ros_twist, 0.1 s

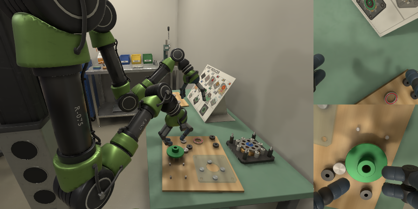R 346 14 86, 0 0 -100, -99 -17 0, 38, tips 0 -28 129, 12 27 131, -12 26 130. L 516 281 171, 17 3 -98, 65 -75 10, 111, tips 0 65 146, 12 -64 147, -12 -64 147. Base. Camera 191 -540 515, 13 90 -41, 99 -16 -3

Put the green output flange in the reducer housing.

right_twist: {linear: {x: 0.009, y: -0.002, z: -0.100}, angular: {x: 0.00, y: 0.00, z: 0.00}}
right_gripper: {position: 0.037}
right_thumb: {thumb_x: 0.000, thumb_y: 0.000, thumb_z: 0.000}
right_index: {index_x: 0.000, index_y: 0.000, index_z: 0.000}
right_middle: {middle_x: 0.000, middle_y: 0.000, middle_z: 0.000}
left_twist: {linear: {x: 0.000, y: 0.000, z: 0.000}, angular: {x: 0.00, y: 0.00, z: 0.00}}
left_gripper: {position: 0.112}
left_thumb: {thumb_x: 0.000, thumb_y: 0.000, thumb_z: 0.000}
left_index: {index_x: 0.000, index_y: 0.000, index_z: 0.000}
left_middle: {middle_x: 0.000, middle_y: 0.000, middle_z: 0.000}
cmd_vel: {linear: {x: 0.000, y: 0.000}, angular: {z: 0.00}}
